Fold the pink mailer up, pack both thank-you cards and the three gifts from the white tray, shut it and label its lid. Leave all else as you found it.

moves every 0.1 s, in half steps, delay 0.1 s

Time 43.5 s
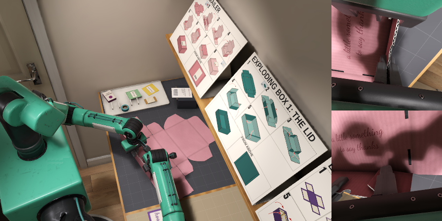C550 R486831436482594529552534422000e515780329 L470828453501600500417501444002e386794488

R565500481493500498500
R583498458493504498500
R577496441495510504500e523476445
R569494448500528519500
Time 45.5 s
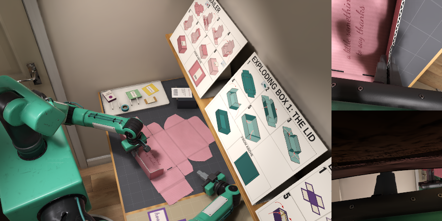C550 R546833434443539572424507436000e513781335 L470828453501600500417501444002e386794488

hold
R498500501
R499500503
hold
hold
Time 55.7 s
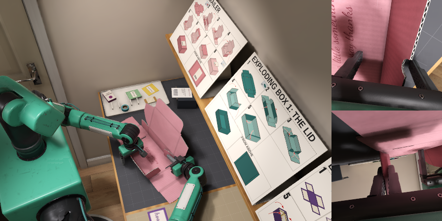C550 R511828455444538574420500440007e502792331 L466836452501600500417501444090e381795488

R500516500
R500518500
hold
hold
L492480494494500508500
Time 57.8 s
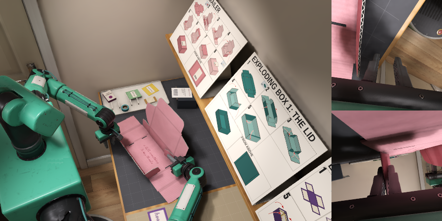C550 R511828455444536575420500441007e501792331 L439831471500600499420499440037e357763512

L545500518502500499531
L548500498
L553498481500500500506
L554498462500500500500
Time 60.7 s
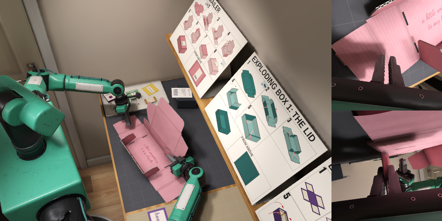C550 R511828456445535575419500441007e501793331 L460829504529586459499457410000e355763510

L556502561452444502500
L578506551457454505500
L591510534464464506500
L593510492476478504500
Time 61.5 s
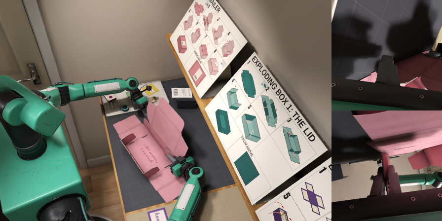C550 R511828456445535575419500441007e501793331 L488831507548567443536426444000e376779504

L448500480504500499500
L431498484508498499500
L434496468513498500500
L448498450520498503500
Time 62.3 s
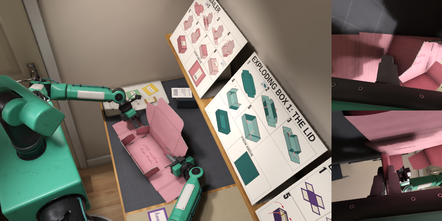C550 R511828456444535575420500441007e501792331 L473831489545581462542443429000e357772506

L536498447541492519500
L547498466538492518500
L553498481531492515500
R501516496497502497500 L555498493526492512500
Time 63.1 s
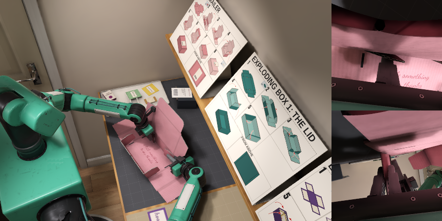C550 R511828456445536575419500441007e501793331 L489831480529596500556483419000e382783501

hold
hold
hold
L494500500499500498500
L465500502485504493500
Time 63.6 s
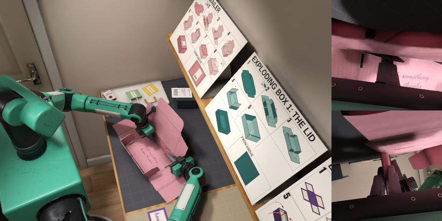C550 R511828456445535575419500441007e501793331 L489831480530596500556483419000e381783501

L433500509469508485500
L422500526457510479500
L431498544451510477500
L435492557457508481500
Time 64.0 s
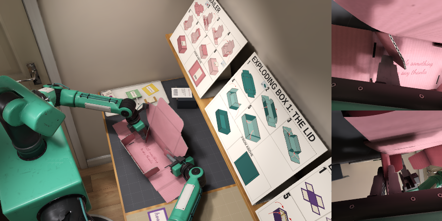C550 R511828456445535575419500441007e501793331 L476831483539589477548459423000e360773506

L433488562466504489500
L429484562473502497500
L427486562479502501500
L429494568482502504500
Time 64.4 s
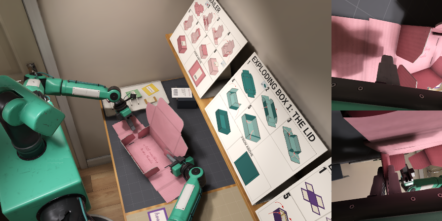C550 R511828456445535575419500441007e501793331 L462829496544578456543439434000e347761509

L435504574485502505500
L446516581490500508500
L455524577494500506500
L473518550496500506500
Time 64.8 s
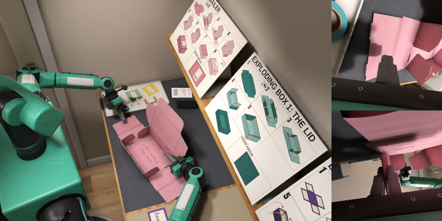C550 R511828456445535575419500441007e501793331 L449830513541575449545434439000e345758510

hold
hold
hold
hold
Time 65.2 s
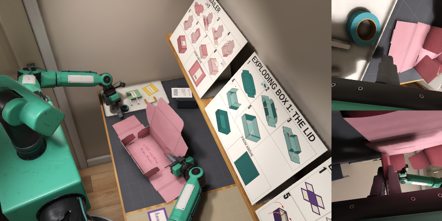C550 R511828456445535575419500441007e501793331 L447832517540575447546434440000e345758510

hold
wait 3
R502506495501502502500
R505494496506504504500
R505482496511504507500
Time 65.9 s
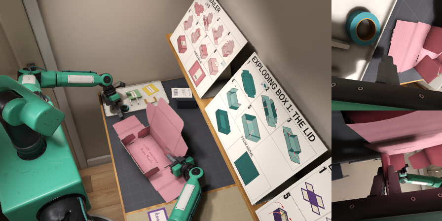C550 R511828456445533576419499442007e500793331 L447832517540575447546434440000e345758510

R505474496513504508500 L502498493
R501480496 L512498487502502499500
L527498482502504499500
L537498478500506500500
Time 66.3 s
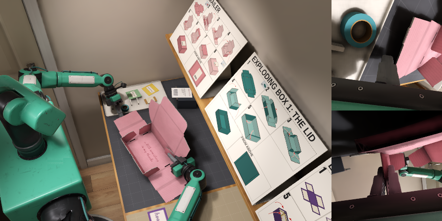C550 R512824455445527579418500443007e499794330 L450832515539576447545435439000e347760510

L539498478500506500500
R497496499503500501500 L533490473
R496498499 L525478474
R494508502497500497500 L519460470497500497500
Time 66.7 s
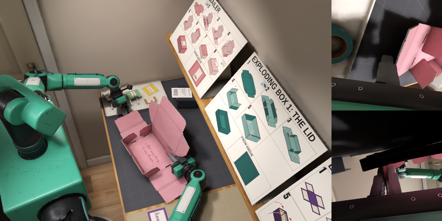C550 R512825455446528579418500443007e499794329 L456830511537576446543435438000e351763510

R493522505492500494500 L521444465
R494528506489500493500 L525440462
R493530505488500491500 L528442458503500501500
R491522505 L532448453505500502500
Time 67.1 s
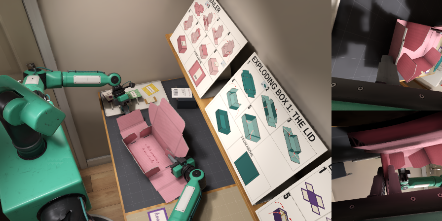C550 R512828455447534578418500443007e500793330 L461819504538575446543434438000e352760511

R491522505 L533456450506500504500
L534460452508500506500
L536462451509500507500
L536464451512500509500
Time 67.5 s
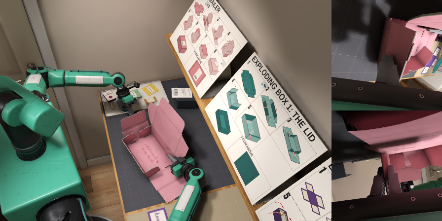C550 R512828456447534577418500443007e500793331 L468810494534580450545440434000e357760513

L536468451514500510510
L534478452519500512507
L531490455525500517523
L522508467533500520500
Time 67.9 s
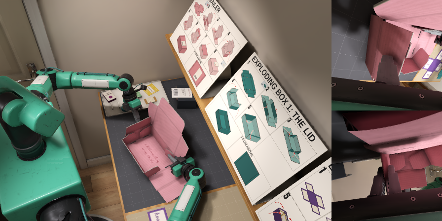C550 R512828456447534577418500443007e500793331 L475806484526589462550454427000e368764514

L513522478537500521540
L505528490540498518540
L502528495544498510540
L500528500545496501527
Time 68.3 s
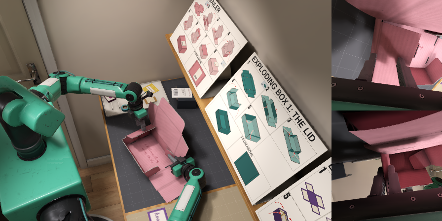C550 R512828456447534577418500443007e500793331 L476811482515598490555484418058e380767513

L498526501542496493500
L496518501527498492500
hold
hold
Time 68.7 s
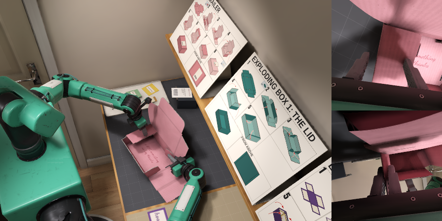C550 R512828456447534577418501443007e500793331 L477814482519598511557498418066e381769512

hold
R492512503
R492504501492500496517
R492502494
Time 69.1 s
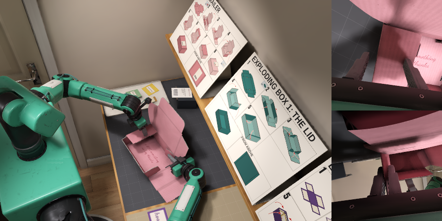C550 R511829456447536577418500443019e500793331 L477814482519598510557498418066e381769512

R497496484497500497526e510496480 L496504501
R502496465e509498467
R509496454500502500511e507498461
R517490445e505496456
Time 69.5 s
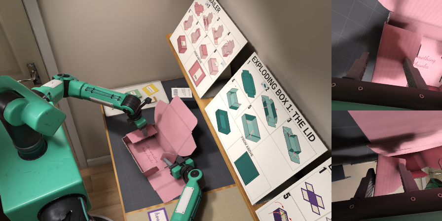C550 R512828451447537576418500443056e502793324 L477814482519598510557498418066e381769512

R515482441500500500518
R497462444
R472440451503500501518
R452428460503500503500
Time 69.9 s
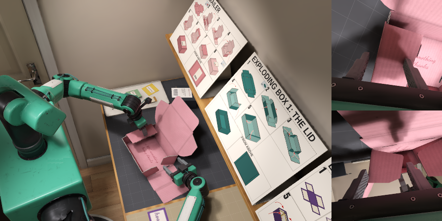C550 R511821439448537577417500444092e503792311 L477814482519598510557498418066e381769512

R441436472503498503504
R438464509503498503500
R441496538
R461508535
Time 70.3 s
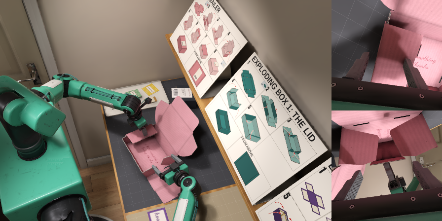C550 R499813440447535577418500443096e501793308 L477814482519598510557498418066e381769512

R486504514
hold
hold
R499500498
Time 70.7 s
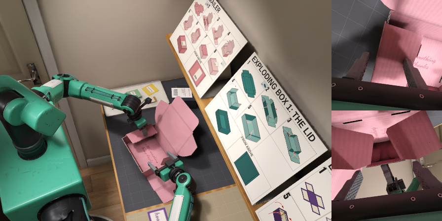C550 R498814442446535577418499443096e500794310 L477814482519598510557498418066e381769512

hold
hold
R499500496
hold
hold
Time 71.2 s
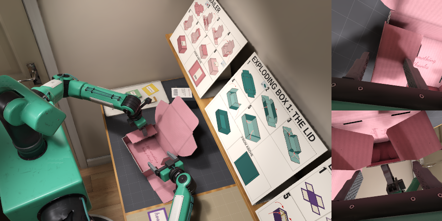C550 R498814442446535577418499443096e500794309 L477815482519598510557498418066e381769512

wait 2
R499506498501508497513
R499514498503516497500
R497520499
R499522498
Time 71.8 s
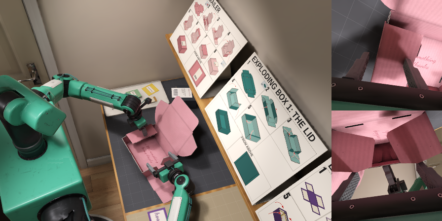C550 R498815442452534581414502449109e498796307 L477815482519598510557498418066e380769512

R499522498
R501522496496500501489
R501522496
R501520497497500499489
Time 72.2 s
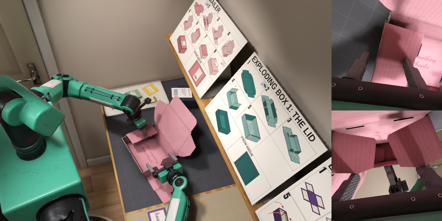C550 R498817442453533582414503449097e497796308 L476815482518598510557498418066e380769511

R501520497
R501518497497500499490
R501520496
R499516498499500496489
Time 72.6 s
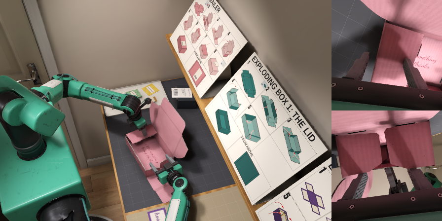C550 R498818442453533582414504449075e496797308 L476815482518598510556498417066e381769511

R499518498
hold
R499512496496500501500
hold
